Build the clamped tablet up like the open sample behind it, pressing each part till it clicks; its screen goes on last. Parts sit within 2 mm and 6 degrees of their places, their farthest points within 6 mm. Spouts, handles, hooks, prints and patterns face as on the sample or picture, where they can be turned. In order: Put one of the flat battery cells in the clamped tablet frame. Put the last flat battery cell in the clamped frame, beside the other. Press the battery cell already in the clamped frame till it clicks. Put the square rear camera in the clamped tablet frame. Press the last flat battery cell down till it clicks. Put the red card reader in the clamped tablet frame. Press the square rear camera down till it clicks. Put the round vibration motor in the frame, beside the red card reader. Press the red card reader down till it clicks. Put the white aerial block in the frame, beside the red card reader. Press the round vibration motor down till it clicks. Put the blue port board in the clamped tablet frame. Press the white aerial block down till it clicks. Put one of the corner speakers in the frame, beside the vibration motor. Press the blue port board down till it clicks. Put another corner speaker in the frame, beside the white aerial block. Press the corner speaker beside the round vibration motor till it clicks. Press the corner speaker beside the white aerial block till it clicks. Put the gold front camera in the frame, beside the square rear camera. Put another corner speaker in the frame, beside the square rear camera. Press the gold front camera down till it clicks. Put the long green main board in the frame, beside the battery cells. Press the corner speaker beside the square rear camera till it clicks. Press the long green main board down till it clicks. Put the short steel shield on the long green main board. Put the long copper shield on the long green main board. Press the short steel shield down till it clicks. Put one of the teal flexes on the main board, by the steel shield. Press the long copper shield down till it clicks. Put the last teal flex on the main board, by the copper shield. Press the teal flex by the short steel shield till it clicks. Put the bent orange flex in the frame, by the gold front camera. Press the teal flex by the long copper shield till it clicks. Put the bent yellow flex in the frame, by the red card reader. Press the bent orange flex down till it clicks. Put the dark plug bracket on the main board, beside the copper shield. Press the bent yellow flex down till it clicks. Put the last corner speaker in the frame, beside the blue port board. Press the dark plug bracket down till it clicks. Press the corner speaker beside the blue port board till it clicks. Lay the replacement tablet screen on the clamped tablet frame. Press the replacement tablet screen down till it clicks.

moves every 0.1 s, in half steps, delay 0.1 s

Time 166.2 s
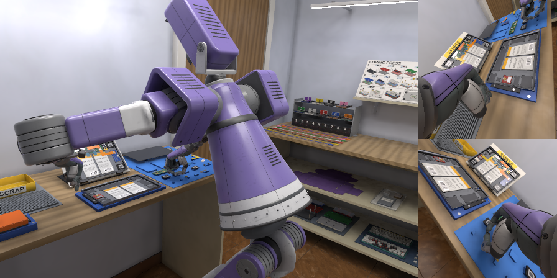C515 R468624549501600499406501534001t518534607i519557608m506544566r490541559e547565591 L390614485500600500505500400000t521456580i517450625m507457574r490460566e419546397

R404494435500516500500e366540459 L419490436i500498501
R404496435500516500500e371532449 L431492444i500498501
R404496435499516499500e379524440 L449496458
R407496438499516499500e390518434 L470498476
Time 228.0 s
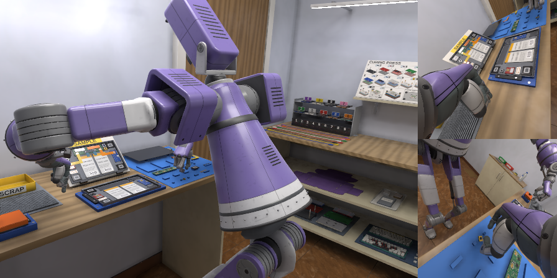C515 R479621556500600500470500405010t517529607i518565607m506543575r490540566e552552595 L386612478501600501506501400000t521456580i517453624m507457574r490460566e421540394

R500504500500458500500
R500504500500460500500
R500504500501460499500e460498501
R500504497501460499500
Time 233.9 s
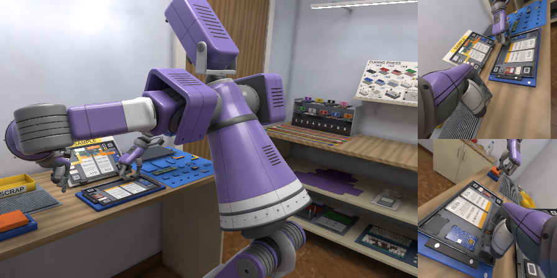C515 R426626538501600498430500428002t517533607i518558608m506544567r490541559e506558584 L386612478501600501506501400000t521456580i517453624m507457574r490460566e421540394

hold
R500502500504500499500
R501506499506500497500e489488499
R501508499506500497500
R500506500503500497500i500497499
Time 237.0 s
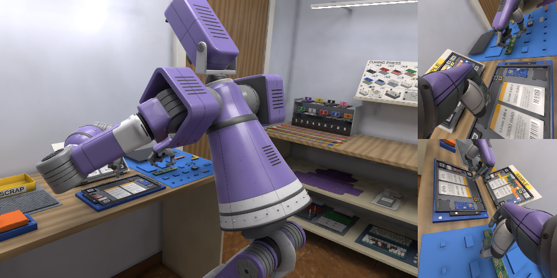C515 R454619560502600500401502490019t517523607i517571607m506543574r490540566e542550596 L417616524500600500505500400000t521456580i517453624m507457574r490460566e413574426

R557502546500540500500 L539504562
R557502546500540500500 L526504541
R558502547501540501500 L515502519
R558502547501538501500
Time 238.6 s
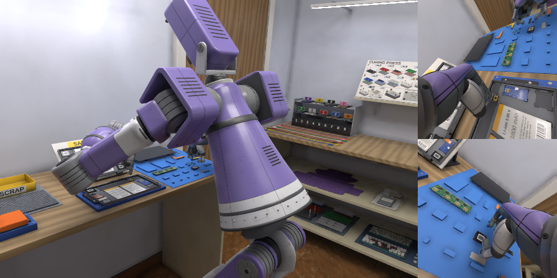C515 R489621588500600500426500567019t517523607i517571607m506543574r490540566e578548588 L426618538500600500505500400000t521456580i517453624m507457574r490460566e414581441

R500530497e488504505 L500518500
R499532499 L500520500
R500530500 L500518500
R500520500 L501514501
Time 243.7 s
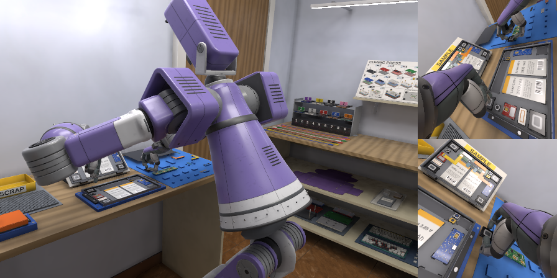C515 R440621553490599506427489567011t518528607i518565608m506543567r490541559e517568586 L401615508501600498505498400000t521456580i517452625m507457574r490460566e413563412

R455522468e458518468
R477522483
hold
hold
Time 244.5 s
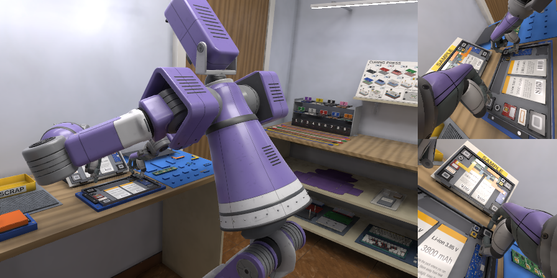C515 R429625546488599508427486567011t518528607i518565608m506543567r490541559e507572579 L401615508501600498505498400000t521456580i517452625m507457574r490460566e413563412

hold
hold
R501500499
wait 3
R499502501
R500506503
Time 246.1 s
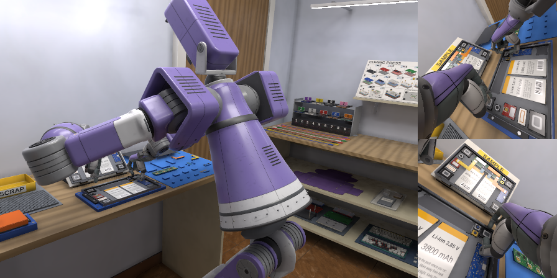C515 R429627546488599508427486567014t518526607i518567608m506543568r490541559e507573578 L401615508501600498505498400000t521456580i517452625m507457574r490460566e413563412

Rm500501505r500499505
Rr500500504
Rm500500503
Rr500500502
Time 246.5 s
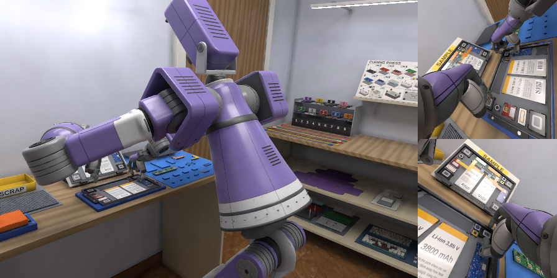C515 R429627546488599508427486567016t518525607i517569608m506544573r490540565e507573578 L401615508501600498505498400000t521456580i517452625m507457574r490460566e413563412

Rm500500501r500500501
hold
R501498501 L501500501
R503480503499500499500 L511500512
R509464510t499497500i500502500 L521502527
R531462534496500496500t499495499i500505499e532470533 L534502547
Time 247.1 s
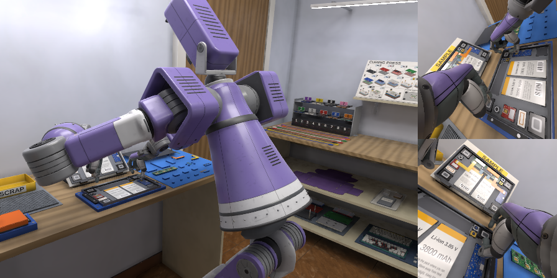C515 R429625546489599507427487567016t518525607i517569608m506543574r490540566e507572579 L402615509501600498505498400000t521456580i517452625m507457574r490460566e413563412

R556474560493500493500e564466547 L545504562
R572486580492500491500i499503500e589466552 L554504575501500501500
R578502584493500490500t500499500e599472545 L558504580
R575508583495500491500e600472537 L559504581
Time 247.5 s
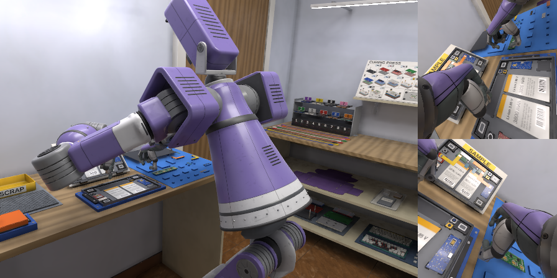C515 R441619559494600503426493567024t517520606i516574608m506543574r490540566e519566587 L412616522501600499505498400000t521456580i517452625m507457574r490460566e412571423

R571510576495500491500e593472526 L556504581503500500500
R558506561496500493500e574476517 L555504577
R539504543497500494500 L549504566
R519502521 L537504550
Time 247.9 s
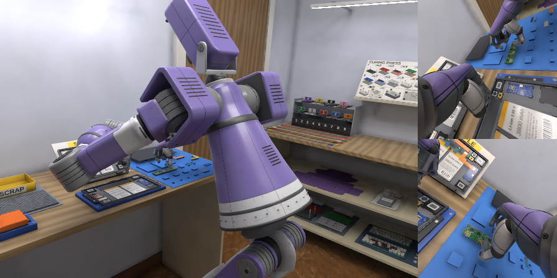C515 R455621573499600500426499567024t517520606i516574608m506543574r490540566e538560593 L424617538501600499505499400000t521456580i517452625m507457574r490460566e413579440

R507502507499500499500 L525502537
L513500518
L505500506
hold
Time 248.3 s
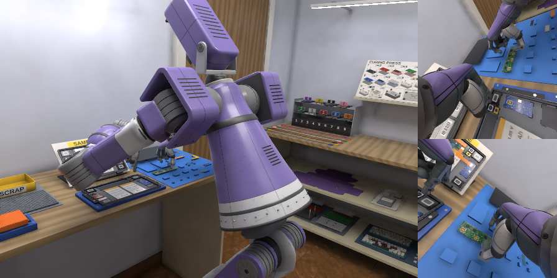C515 R456621575500600499426500567024t517520606i516574608m506543574r490540566e541560593 L428617545500600499505499400000t521456580i517452625m507457574r490460566e415582449

L500500500
L500502500
R500508500 L500506500
R499520499 L500514500
R499530499 L500520500
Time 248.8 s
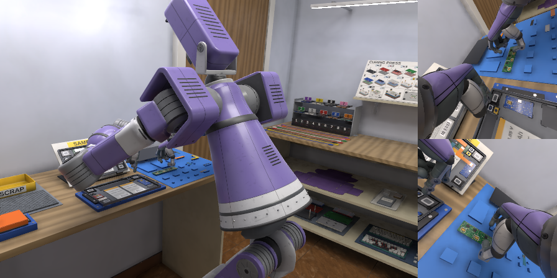C515 R456622574500600499426500567024t517520606i516574608m506543574r490540566e541560593 L428618545500600500505500400000t521456580i517452625m507457574r490460566e415582449

R499532499501500501500 L500522500501502501500
R500528500 L500518500
R500520500 L501512499
R500510500 L501506499
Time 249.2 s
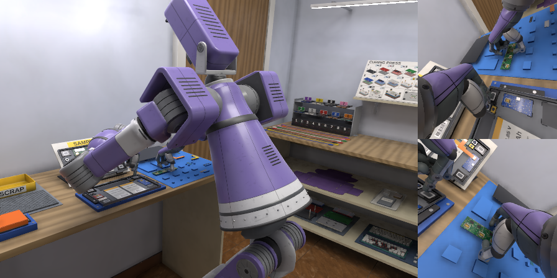C515 R456628574500600500426500567024t517520606i516574608m506543574r490540566e541563592 L428622545500600500504500400000t521456580i517452625m507457574r490460566e416584448

hold
hold
R500500500t500502501i501497500
Rt500504501i501495500
Rt500504500i501495500
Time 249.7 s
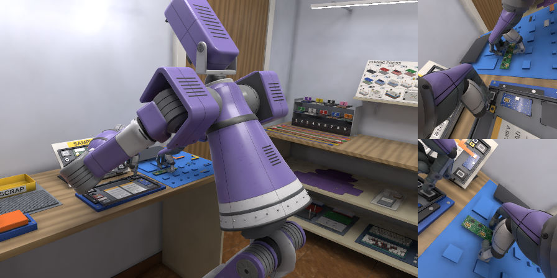C515 R456629574500600500426500567023t517520606i516574608m506543574r490540566e540564592 L428623545500600500504500400000t521456580i517452625m507457574r490460566e416584447

Rt500504500i500495500
Ri500495500
Rt500502500i500495500
Rt500498499i500499499
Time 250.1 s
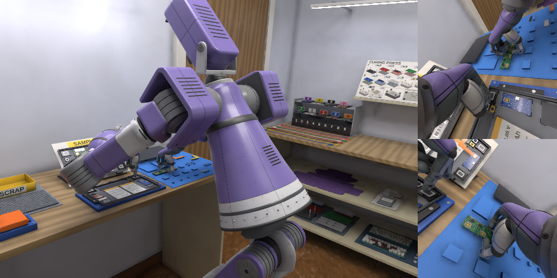C515 R456629574499600500426500567016t517525607i517567608m506543574r490540566e541564592 L428623545500600500504500400000t521456580i517452625m507457574r490460566e416584447

Rt500501498i500497498m500500499r500500499
Rt501503498i501496498m500500497r500500497 L500502500
R500496500t500504499 L500506500
R500492500t500504499m500500497r500500497 L500510500
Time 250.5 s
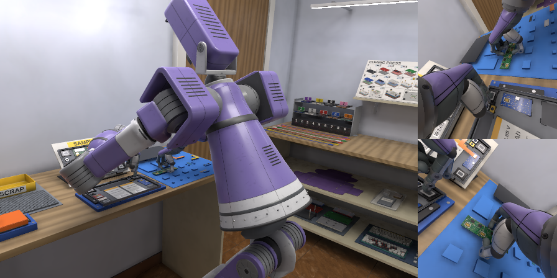C515 R456629574500600500426500567016t517524606i517567608m506544573r490540565e541564592 L428623545500600500504500400000t521456580i517452625m507457574r490460566e416584447

R500486500i501495498m500500497r500500497 L500514500
R500484500m500500497 L500520500
R500482500m500500497r500500497 L501524499i500498501
R499482501 L502528496i499496501
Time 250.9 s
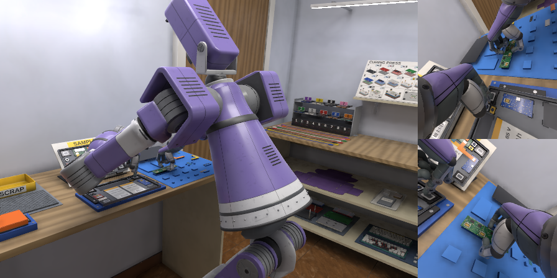C515 R456626574499600500426499567015t517525607i518567608m507544569r490540561e541563592 L428623546499600502504502400000t521456580i518456623m507457574r490460566e416584448

R499484501m500500497r500501497e497486505 L500530494
R499488501 L502532493i499493502
R499492501 Li499492503
Rm500501498r500501499 L502530493i498491503
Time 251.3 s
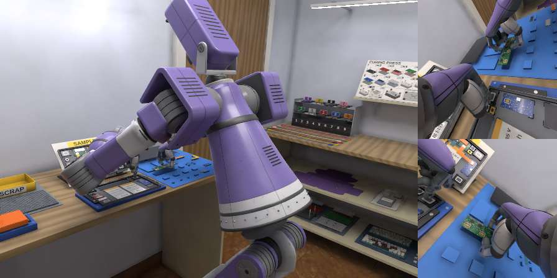C515 R456624574499600500426499567015t517525607i518567608m507544566r490541558e541561593 L428624546500600502504502400000t521457581i518457623m507457574r490460566e417585448

Li498491503
Li499492503
hold
Li498490503
Li498488504
R497502503
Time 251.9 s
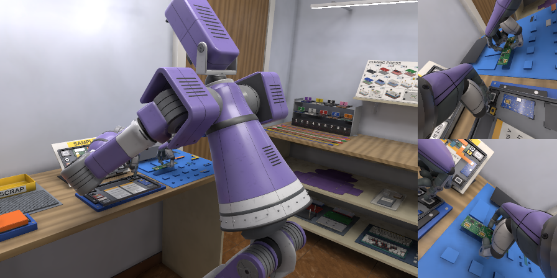C515 R456623574499600500426500567016t517525607i518567608m507545564r490542557e541560593 L428623546500600503504503400000t521456580i518457623m507457574r490460566e417585448

Li498487504
hold
Li498487504
hold
R492500494 L502524490493498498500i498486504
R480498480 L502510487492498497500
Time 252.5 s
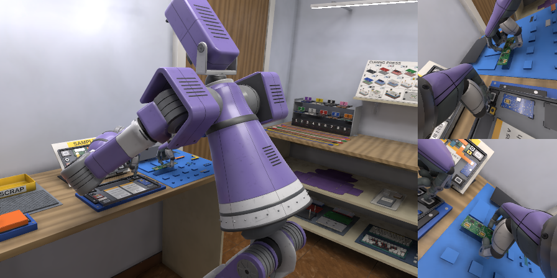C515 R456623574499600500426500567016t517525607i518567608m507545564r490542557e540561593 L428623546500600502504503400000t521456580i518456623m507457574r490460566e417585448

R461498460501500501500 L490496471492498497500
R445496442503500503500 L466482447
R433496426503500506500e409522474 L443476427i499496501
R427494415504500507500e403522466 L434480417i500506499
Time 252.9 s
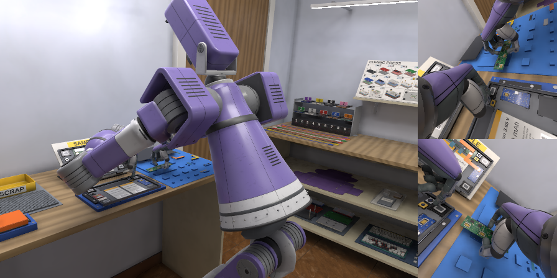C515 R449623567498600501426498567016t517525607i518567608m507545564r490542557e531564591 L425622540501600498506498400000t521456580i516443627m507457574r490460566e415583443

R423494414504498507500e399522456 L431488414i501511497
R421496412503498506500e401524446 L428492411i501509498
R421496412503500506500e404520441 L428494411
R424496412503500506500e409516434 L428494411499500501500i500501500
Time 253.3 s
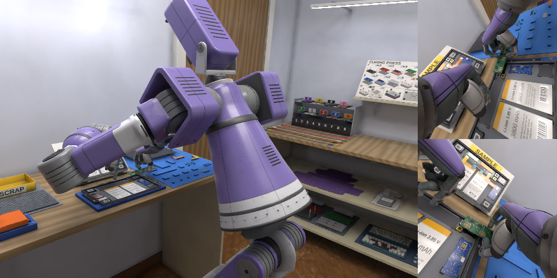C515 R433622550494600503426493567016t517525607i518567608m507545564r490542557e511568583 L412618523501600498506498400000t521456580i517451625m507457574r490460566e413573425

R428498417503500506500e419512433 L431494414
R431504423503500506500e429510430 L430492413
R443514436e444512437 L431494414
R463520458 L435494419
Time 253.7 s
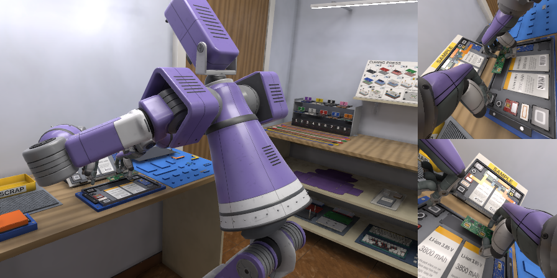C515 R418621532490599505426490567016t517525607i518567608m507545564r490542557e493571568 L397617504500600498506498400000t521456580i517452625m507457574r490460566e414562410

R480520478500498503500 L446496430
R493512493 L459496448
L476498470
R501502501 L489500488
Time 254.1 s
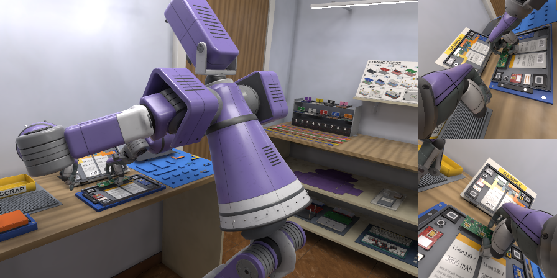C515 R412625526489599505426488566016t517525607i518567608m507545564r490542557e489573562 L385616490501600498506498400000t521456580i517452625m507457574r490460566e417553402

hold
hold
hold
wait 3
R501500499
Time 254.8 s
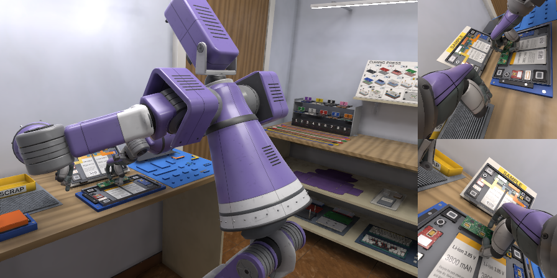C515 R412625526489599505426488566016t517525607i518567608m507545564r490542557e489573562 L384616488501600498506498400000t521456580i517452625m507457574r490460566e417553401

hold
hold
hold
R501504501500502500500
R501506501
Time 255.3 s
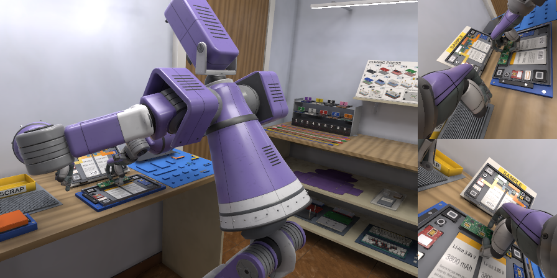C515 R412625526489599505426488566016t517525607i518567608m507545564r490542557e489573562 L384616488501600498506498400000t521456580i517452625m507457574r490460566e417553402

R500508500
R499506501t499502499i500496499r500501500
R500504500t500501500i500499500r500501500
R500502500t500499500i500501500r500499500
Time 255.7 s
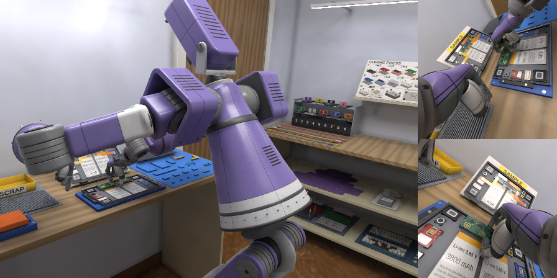C515 R413626527489599505426488567016t517525607i518567608m507545564r490542557e489574562 L384616488501600498506498400000t521456580i517452625m507457574r490460566e417553402

Rt500498500r500499500
Rt500497500i500503500
Ri500505500m500499504r500499503
Ri499504500m500499507r500499505
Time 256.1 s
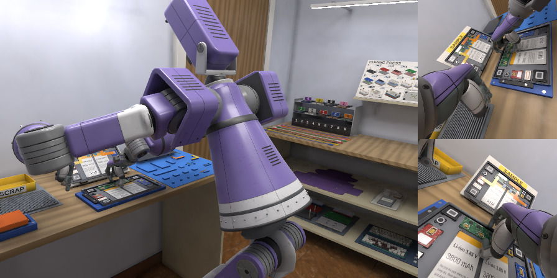C515 R413627527489599505426488567019t517522607i517569608m507545564r490542557e489574562 L384616488501600498506498400000t521456580i517452625m507457574r490460566e417553402

Ri499502499m500499507r500499506
Rt499500499m500500506r500499506
hold
hold
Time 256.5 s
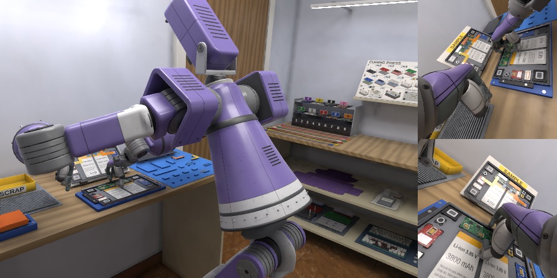C515 R413627526489599505426488567021t517522607i517572607m507543572r490540564e489574562 L384616488501600498506498400000t521456580i517452625m507457574r490460566e417553402

Rm500500501
hold
R500496500r500500501 L501500501
R503482503499498501500 L511500512
R508466506499494501500t500497500i500503500 L521502527
R530462521499482499500t500495500i500505500e528474550 L536504546501500499500
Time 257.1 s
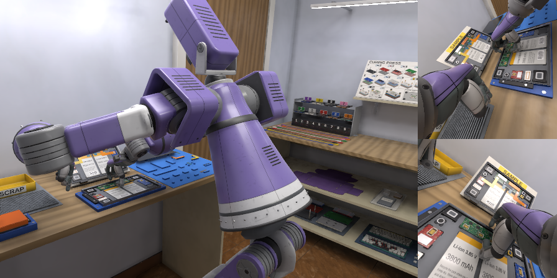C515 R413625526488599505426488566021t516522606i517572607m507543574r490540566e490574562 L385616489500600498506498400000t521456580i517452625m507457574r490460566e417553402

R552468537500470497500e553468574 L548504562
R567484548499464496500e578472584 L554502572
R572498548497462497500e589476579 L558504577501500501500
R575504548497462497500i499500500e598474573 L559504581e486542553
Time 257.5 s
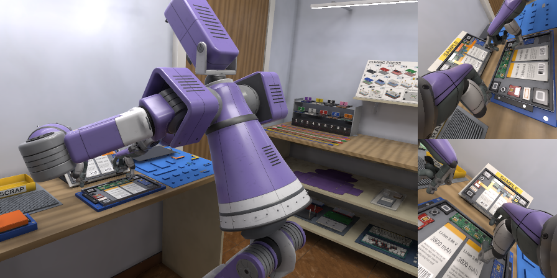C515 R422619533489599502415489552027t516518606i517577607m507543574r490540566e499569575 L394616501501600498506498400000t521456580i517452625m507457574r490460566e415559407

R574504549499462496500e601470565 L561506580503500500500
R571504549499462496500e602466554 L555504574
R574506549499462496500e604462547 L552504567
R574504549499462496500e603458537 L540502553
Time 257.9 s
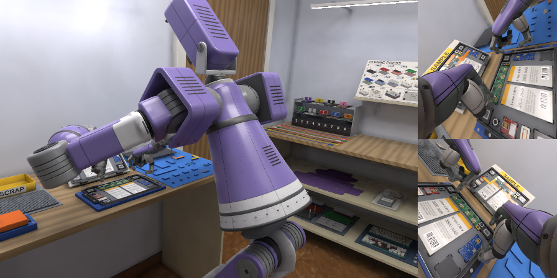C515 R437620543491600499404492527028t516517606i516577607m507543574r490540566e520563589 L406618517501600500506500400000t521456580i517452625m507457574r490460566e412568419

R572504548499462496500e599454530 L526502535
R574504549500462497500e594448521 L513500518
R574506547500462497500
R572504548499462496500
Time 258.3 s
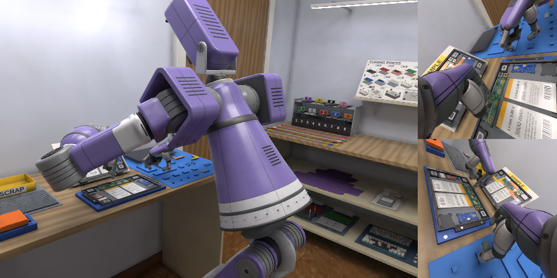C515 R452621553494600497400494500028t516517606i516577607m507543574r490540566e540554595 L412618525501600500506500400000t521456580i517452625m507457574r490460566e412573427

R574504549499460496500 L500502500
R570504548500462497500
R568504549500464497500
R567504548502464496500
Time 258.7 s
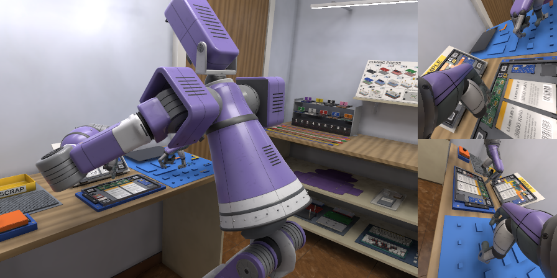C515 R466621561496600495403495477028t516517606i516577607m507543574r490540566e555543596 L412618525501600500506500400000t521456580i517452625m507457574r490460566e412573427

R565504546502464496500e552494489
R568504543502464496500
R573506545502462496500
R571504546501460499500 L500498500
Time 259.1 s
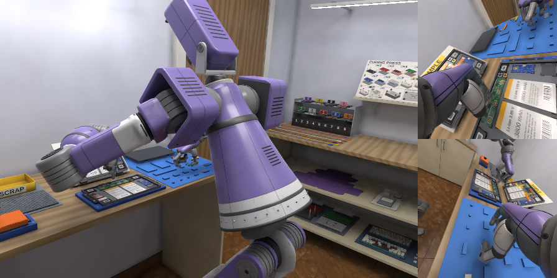C515 R482622572500600496413498451028t516517606i516577607m507543574r490540566e566540593 L412618525501600500506500400000t521456580i517452625m507457574r490460566e412573427

R570504545501460499500
R562502539500466497500
R548502530500474497500
R527502518501484499500
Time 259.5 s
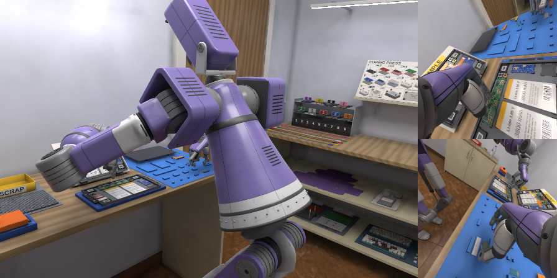C515 R496623581502600497429499430028t516517606i516577607m507543574r490540566e574541590 L412618525501600500506500400000t521456580i517452625m507457574r490460566e412573427

R511502509
hold
hold
R500510500 L500506500501502501500
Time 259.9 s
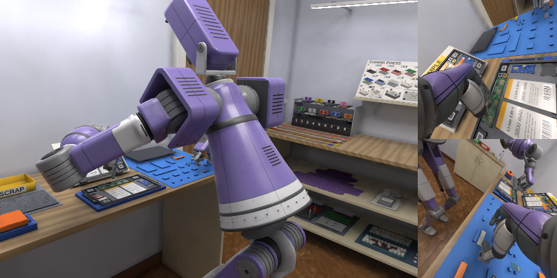C515 R499623584502600498434500425028t516517606i516577607m507543574r490540566e575541590 L412618525501600500506500400000t521456580i517452625m507457574r490460566e412573427

R500522500 L500514500
R499532499 L500520500
R499534499500502497500 L500522500
R500528500 L500518500
